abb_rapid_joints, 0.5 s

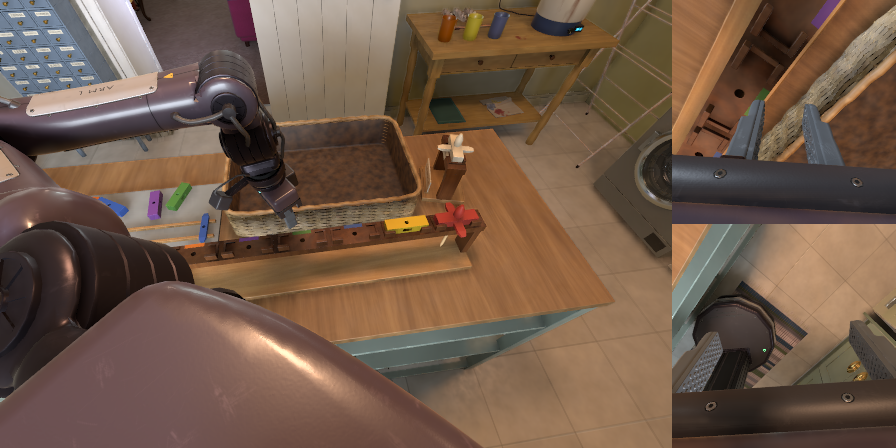R joints 141 50 -142 94 -79 29 122, 496 -364 1176, 0 0 -100, 0 -100 0, 110. L joints 116 93 -115 132 -84 -3 115, 349 347 1059, 12 -4 -99, 25 97 -1, 32. Torso joints 838. Base. Head 36 54. Camera 116 46 1542, 47 35 -81, 59 -80 0
T_ROB_R: MoveAbsJ [140.8,50.1,-141.8,93.8,-79.2,29.1,122.3], vmax, fine, tool0;
T_ROB_R: g_MoveTo 110.0;
T_ROB_L: MoveAbsJ [115.7,92.5,-114.9,131.9,-84.3,-3.2,114.7], vmax, fine, tool0;
T_ROB_L: g_MoveTo 32.2;
Set_torso [838.2];
Set_base [0.0,0.0,0.0];
Set_head [36.4,54.2];

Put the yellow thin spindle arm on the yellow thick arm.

T_ROB_R: MoveAbsJ [140.3,50.1,-141.5,93.4,-79.3,29.0,122.0], vmax, fine, tool0;
T_ROB_L: MoveAbsJ [75.7,120.2,-81.7,133.7,-71.7,0.0,104.0], vmax, fine, tool0;
Set_base [0.1,0.0,0.0];
